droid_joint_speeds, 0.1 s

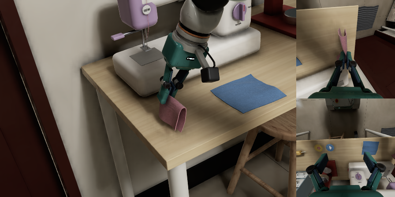R joints -30 51 54 -17 86 33, 550 24 989, 0 0 -100, 0 100 0, 96. L joints 11 57 55 -47 53 3, 684 409 816, 24 35 -91, 9 92 38, 3. Torso joints 471. Camera 134 689 1214, 77 -33 -54, -47 -87 -13

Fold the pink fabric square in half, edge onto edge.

[0.00, 0.02, -0.02, 0.00, 0.01, 0.00, 0.00, -0.05, -0.09, 0.41, -0.77, -0.28, 0.26, 0.94, 0.000]
